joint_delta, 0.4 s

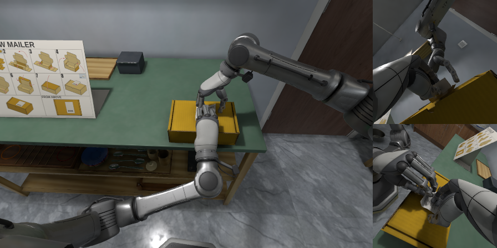R joints 69 38 -59 99 94 -77 -22, 599 -34 96, -9 -20 -98, -7 98 -20, 32, tips 15 27 134, 25 75 135, 7 75 136, -11 76 131. L joints 19 10 -61 102 -82 -75 83, 557 -12 112, 92 13 -38, -37 -5 -93, 12, tips 16 -33 135, 22 -60 134, 5 -62 136, -12 -57 130. Torso joints 626. Base. Camera 131 8 561, 64 8 -76, 12 -99 0

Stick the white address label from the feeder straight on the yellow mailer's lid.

R498498494498496499500507t500500500i502513502m500502501r500499500 L488542483545513541515505t499504498i502488501m501490500r500485501 B500500500
